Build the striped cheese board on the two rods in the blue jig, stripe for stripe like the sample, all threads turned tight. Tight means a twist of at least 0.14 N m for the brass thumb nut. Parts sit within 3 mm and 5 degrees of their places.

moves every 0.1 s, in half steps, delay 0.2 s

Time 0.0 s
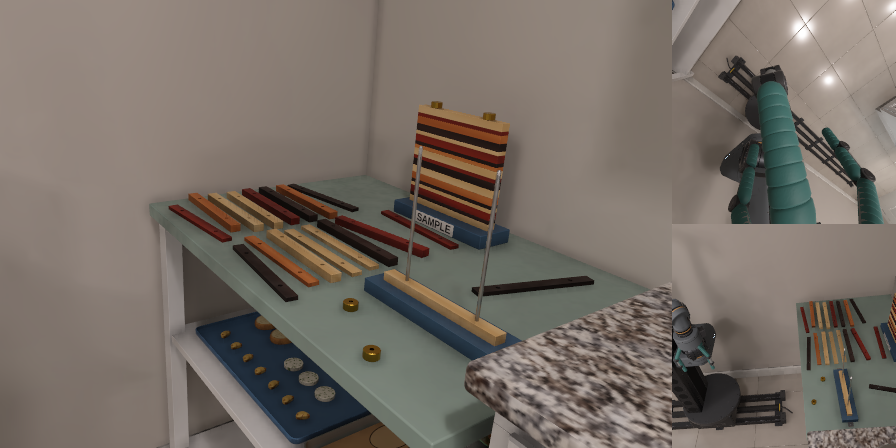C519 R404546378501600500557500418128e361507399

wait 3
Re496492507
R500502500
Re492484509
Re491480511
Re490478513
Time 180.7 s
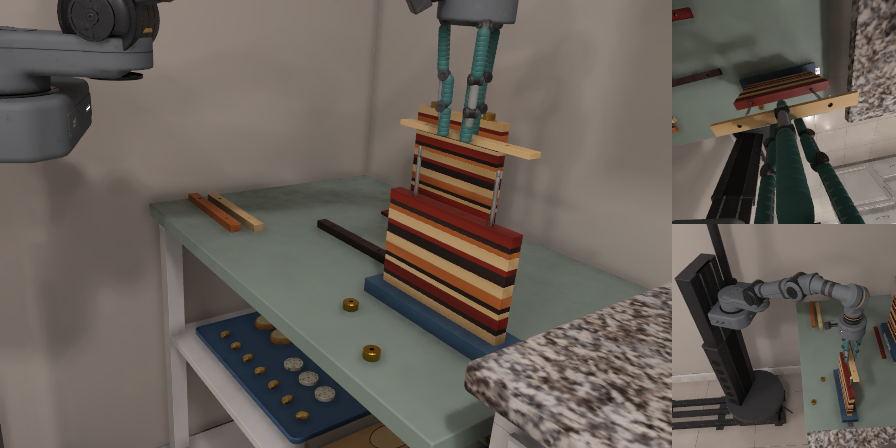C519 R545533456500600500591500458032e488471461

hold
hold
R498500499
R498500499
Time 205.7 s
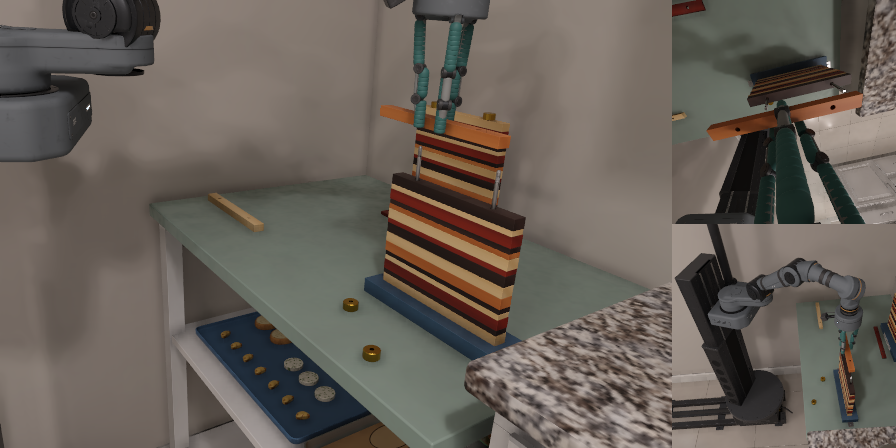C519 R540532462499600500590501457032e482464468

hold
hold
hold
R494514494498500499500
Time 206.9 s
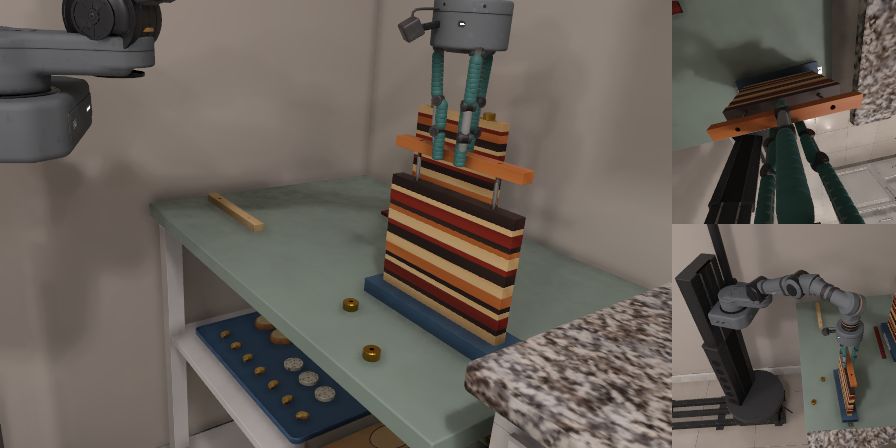C519 R544542455500600500590500457032e486471464

R500502500
hold
hold
R500520500
R500540500
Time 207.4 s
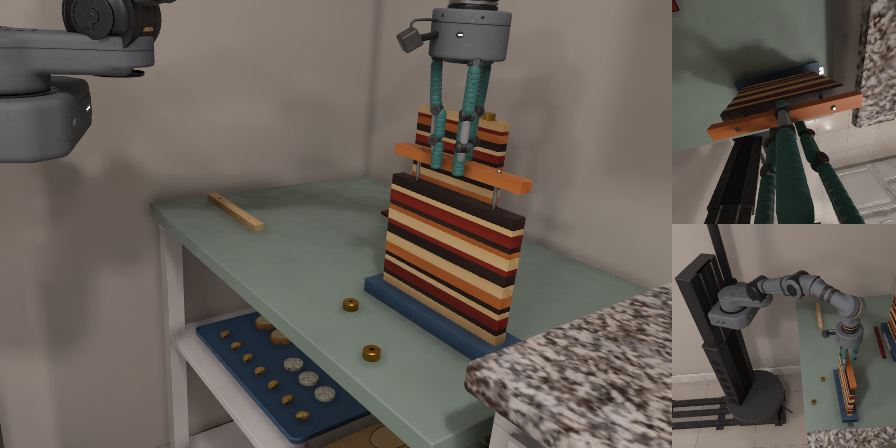C519 R544544455501600500590499457032e486472465

R500540500499498502500
R500526500
R500514500
hold
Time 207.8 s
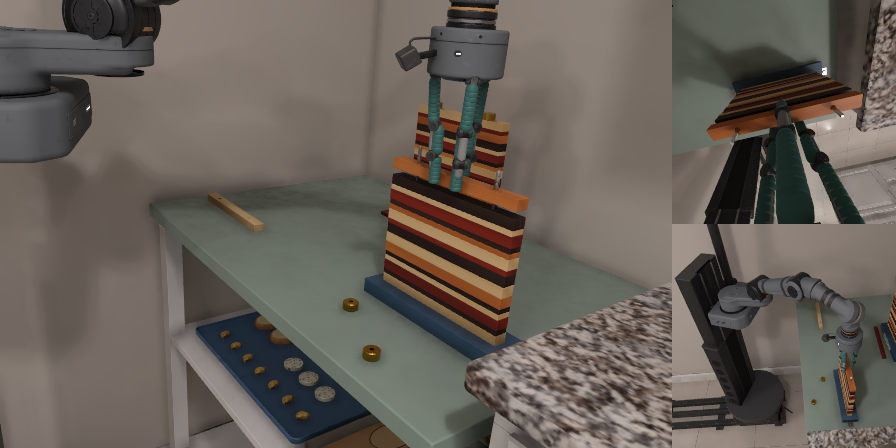C519 R544551455500600499591500458032e486474465

hold
R500500500500500500510
hold
hold
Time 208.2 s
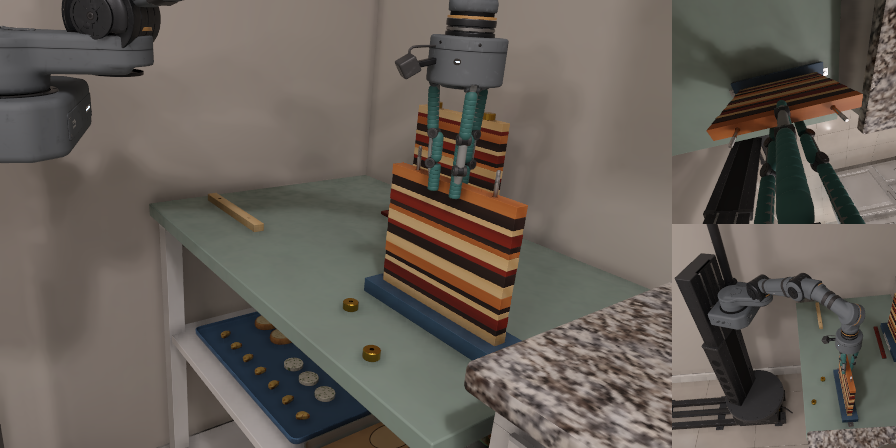C519 R544552455500600499591500458032e486475465

hold
hold
hold
R500476500
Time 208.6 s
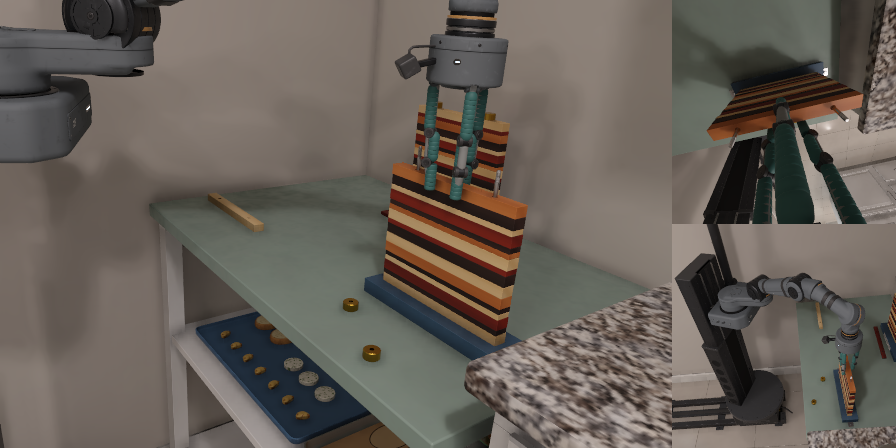C519 R544553455500600499591500458042e486475465

R499446502501500498500
R499420509
R501408522
R507424554505502496500
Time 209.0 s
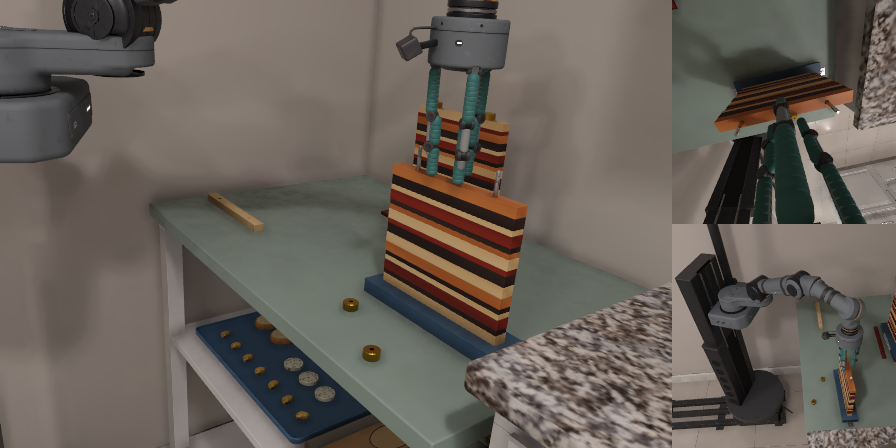C519 R544545455501600500591499458042e486472465

R510454586508502491500
R509486607508500486500e472482568
R509510611509502485500
R509530607509502485500
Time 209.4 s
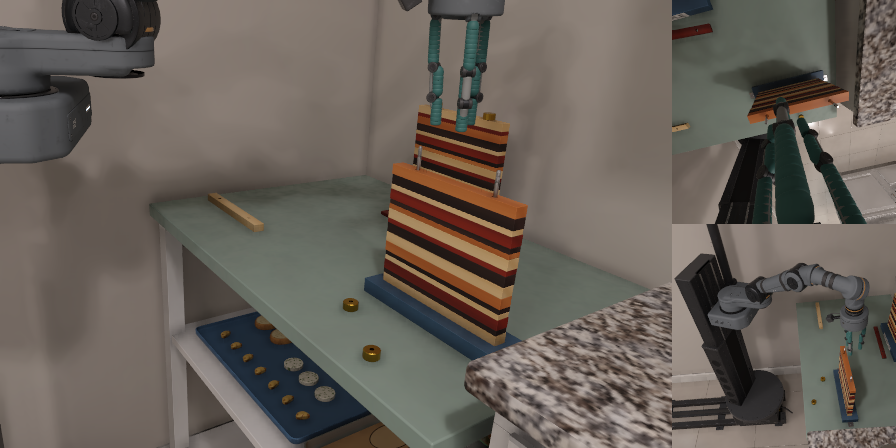C519 R546530469506600504590496457042e484466469

R513544597511502483500
R512556592511502483500
R509562592511502483500
R509564592511502483500e472526553
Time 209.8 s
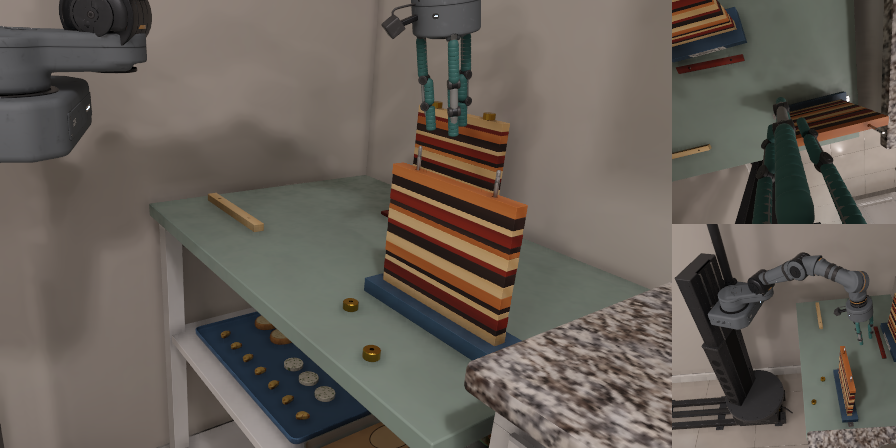C519 R548538492518598511589489455042e477465484

R509564588509502485500e476536551
R509564588509502485500
R509566588511502483500
R508566590511502483500
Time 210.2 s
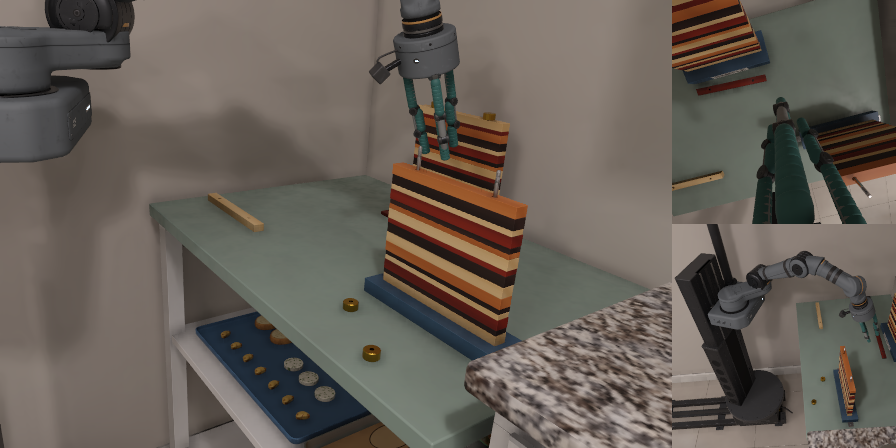C519 R550552512529594518586482453042e471470496

R511564589509502482500
R511564589509502482500
R511566589511500483500
R510566591511500483500
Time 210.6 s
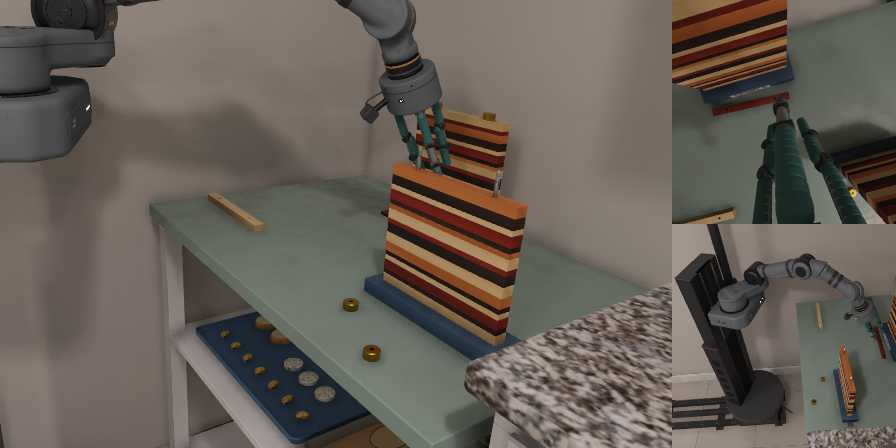C519 R552566532541588524583475450042e467479506

R509566588511502483500
R507568584511502483500
R507570572509500485500
R505564545
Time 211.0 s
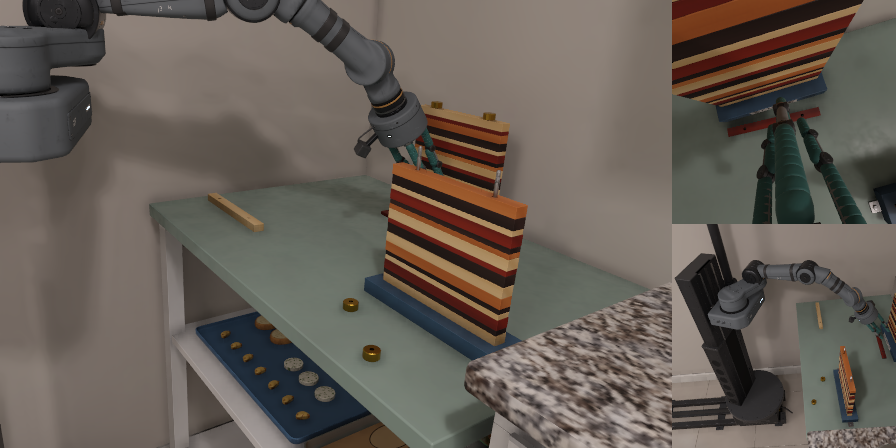C519 R554581551551580531579470447042e465493515

R503552518502500497500
R502530504
hold
hold
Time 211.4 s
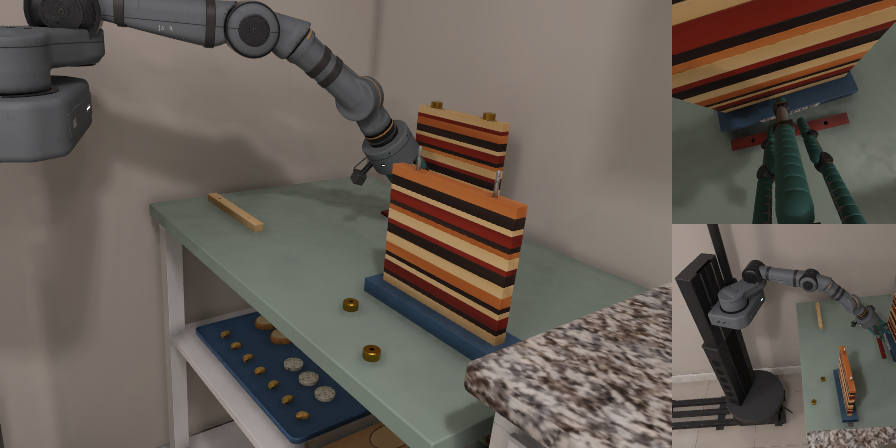C519 R554594559555577533577468445042e464507520

hold
R510510504500498500500
R516520508
R515524507
